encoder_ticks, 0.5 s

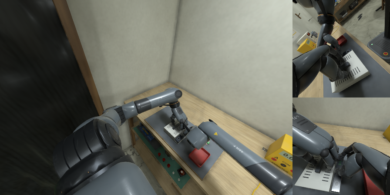R joints 70 9 -78 70 -146 55 -70, 532 234 61, 1 50 -87, 98 -17 -9, 15, tips 17 24 124, 25 68 125, 6 44 75, -13 40 67. L joints 20 51 -15 92 89 -87 -71, 523 300 67, -1 1 -100, -1 100 1, 32, tips 17 -23 124, 26 -71 125, 6 -70 124, -15 -71 121. Torso joints 708. Base. Camera 102 69 654, 47 62 -62, 80 -60 0
2845,2154,1161,2846,386,2676,1256,15,17,24,124,25,68,125,6,44,75,-13,40,67,2278,2624,1874,3093,3060,1062,1242,32,17,-23,124,26,-71,125,6,-70,124,-15,-71,121,708,0,0,2048

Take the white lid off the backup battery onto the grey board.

2839,2146,1156,2831,380,2667,1257,16,17,24,124,25,68,125,6,44,75,-13,41,67,2279,2624,1873,3090,3061,1062,1241,15,17,-31,124,25,-63,125,6,-61,125,-14,-61,121,708,0,0,2048
